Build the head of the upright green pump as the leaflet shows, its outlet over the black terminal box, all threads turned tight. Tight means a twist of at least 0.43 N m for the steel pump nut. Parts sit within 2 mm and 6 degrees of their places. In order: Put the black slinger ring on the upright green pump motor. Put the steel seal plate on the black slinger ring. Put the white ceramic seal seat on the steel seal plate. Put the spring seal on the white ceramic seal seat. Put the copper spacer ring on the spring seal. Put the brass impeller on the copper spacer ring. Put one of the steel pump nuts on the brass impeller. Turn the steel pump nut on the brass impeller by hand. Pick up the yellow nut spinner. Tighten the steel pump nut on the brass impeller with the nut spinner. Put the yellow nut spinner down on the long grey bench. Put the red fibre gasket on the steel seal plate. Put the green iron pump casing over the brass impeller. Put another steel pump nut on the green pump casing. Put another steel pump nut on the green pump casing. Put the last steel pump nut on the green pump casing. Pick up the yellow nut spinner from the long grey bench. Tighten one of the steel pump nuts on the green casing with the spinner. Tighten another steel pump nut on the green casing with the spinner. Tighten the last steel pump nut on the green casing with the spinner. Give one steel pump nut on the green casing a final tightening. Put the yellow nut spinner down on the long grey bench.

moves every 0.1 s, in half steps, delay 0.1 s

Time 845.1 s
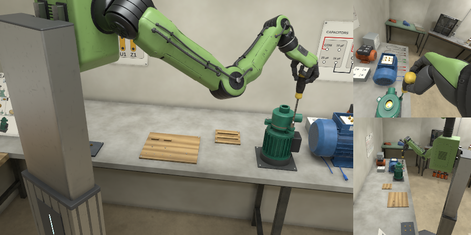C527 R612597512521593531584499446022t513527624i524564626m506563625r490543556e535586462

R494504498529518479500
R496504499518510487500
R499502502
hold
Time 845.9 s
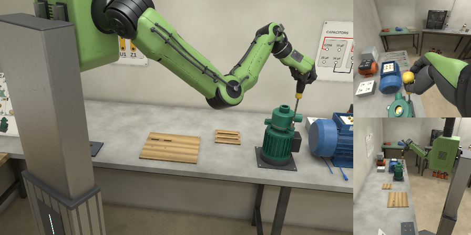C527 R612597512532585541579500439022t514526624i524564626m506563625r490543556e533589456

R500500504494498504500t500499500i500499500m500499500
R504500506487494512500t500498500i500501500m500502500
R506500507475486520500t500497500i500503500m500503500
R509498510461468528500t500497500i500504500m500505500
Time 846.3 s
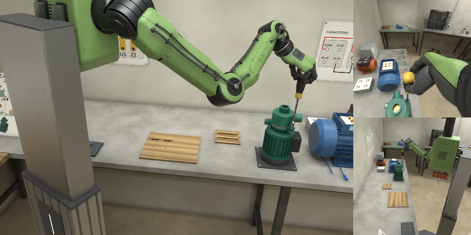C527 R612597512525590537581501442026t514524624i524566626m506564625r490543556e534588459

R510498512452450531500t500496500i500507500m500506500r500499502
R508498512451436528500t501499500i500505499r500499505
R505498510451426522500i500502499m500503500r500497506
R501498509453420512500r500498506
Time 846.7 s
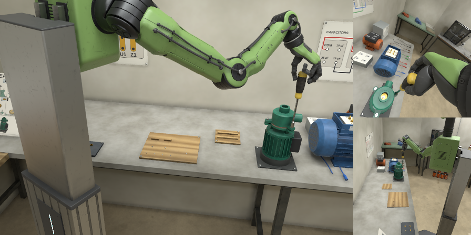C527 R613598514498600508597504475035t514521624i524572626m506570625r490542560e538580471

R499500508454418504500r500499505
R495502509454418497500
R492502510454418491500
R491502507455418483500
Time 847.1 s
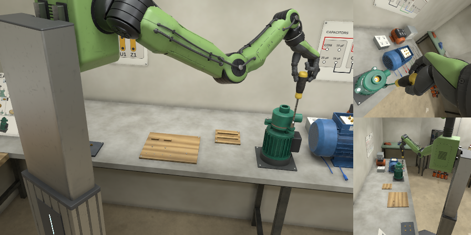C527 R613598514502596473595507531035t515522624i524572625m506571625r490540565e538577475

R491502507455422477500
R490504503462434475500
R491504501471450476500
R496502500484472485500
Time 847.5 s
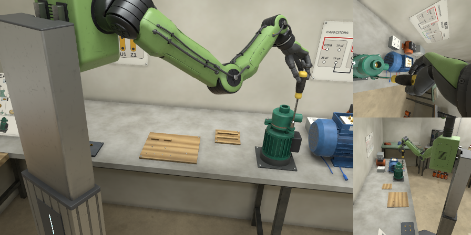C527 R612598514536582455569509572035t515522624i524572625m506571625r490540566e534584471

hold
R499500502
R499502502500500500500
hold
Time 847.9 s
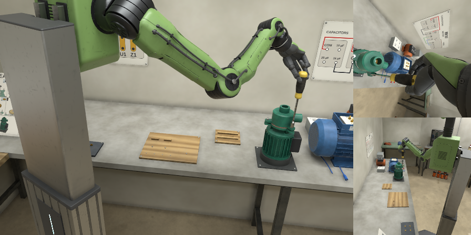C527 R612598515543578455563510577035t515522624i524572625m506571625r490540566e533587469

hold
R498498499502502501500t500503500i500498500m500498500
R500498500503504503500t500505500i500495500m500495500
R502498501504508506500t500505500
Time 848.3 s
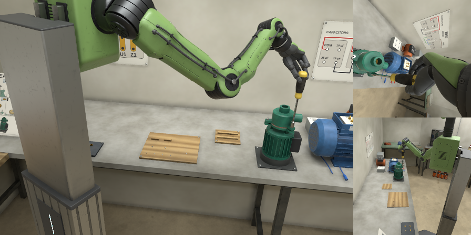C527 R612598515542579455564509576031t515524625i524570625m506569625r490540566e533587469

R502500501507514509500t500500499i499500500m500495500
R504498500513528516500t500503500i499499500m500499500
R507498498522542521500t501511498i499495499m500498499r500500499
R510496497533560526500t502518496i499491498m500495498r500500497
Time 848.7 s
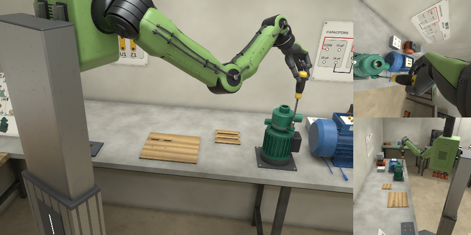C527 R612598514529585456573510567030t515523625i524570626m506567625r490540566e534584472

R510498495539576526500t502521494i499488497m500492497
R510498491543586521500t503520494r500500497
R506498490544590513500i498487497m500492497r500500497
R504498489544592504500
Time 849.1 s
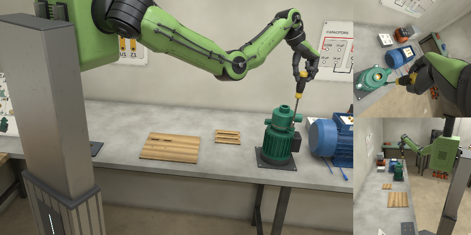C527 R613598514494597477597511522026t513527624i524570626m506566624r490540562e539576477

R500498489544590497500r500500497
R497500490545590489500t504516496i499489497m499494499
R495500492545588483500t504513497i499490497m500496499r500501497
R492502493552580471500t504514496m500495499
